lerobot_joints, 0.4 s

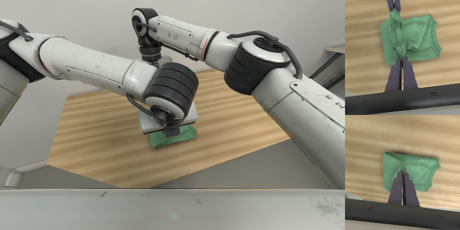R joints 91 -12 -86 42 -83 105 -139, 477 57 906, -25 -7 -97, 25 -97 0, 4. L joints 96 12 -90 124 -99 99 126, 340 21 907, 30 8 -95, 25 -97 0, 5. Torso joints 306. Base. Head 0 54. Camera 143 0 1265, 59 0 -81, 0 -100 0
{"right_j1.pos": 91.2, "right_j2.pos": -12.1, "right_j3.pos": -85.7, "right_j4.pos": 41.9, "right_j5.pos": -82.7, "right_j6.pos": 105.1, "right_j7.pos": -138.8, "right_grip.pos": 3, "left_j1.pos": 95.9, "left_j2.pos": 12.0, "left_j3.pos": -89.8, "left_j4.pos": 123.9, "left_j5.pos": -98.8, "left_j6.pos": 98.7, "left_j7.pos": 125.5, "left_grip.pos": 4, "t1.pos": 305.8, "forward.pos": 0.0, "left.pos": 0.0, "turn_left.pos": 0.0, "pan.pos": 0.0, "tilt.pos": 54.1}

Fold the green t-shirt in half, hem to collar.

{"right_j1.pos": 90.9, "right_j2.pos": -10.7, "right_j3.pos": -85.7, "right_j4.pos": 43.4, "right_j5.pos": -82.7, "right_j6.pos": 104.9, "right_j7.pos": -138.6, "right_grip.pos": 2, "left_j1.pos": 95.8, "left_j2.pos": 10.9, "left_j3.pos": -90.0, "left_j4.pos": 122.6, "left_j5.pos": -99.1, "left_j6.pos": 98.6, "left_j7.pos": 125.3, "left_grip.pos": 2, "t1.pos": 305.8, "forward.pos": 0.0, "left.pos": 0.0, "turn_left.pos": 0.0, "pan.pos": 0.1, "tilt.pos": 54.0}
